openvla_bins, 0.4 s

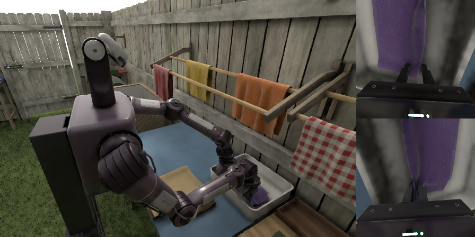R 354 390 939, 23 81 54, 85 -43 29, 11. L 283 332 1059, 23 81 54, -85 44 -29, 31. Base. Camera 811, -1 -90 -44

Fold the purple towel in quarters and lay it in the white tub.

115 125 119 128 128 129 75 115 125 119 128 128 129 73 128 128 128
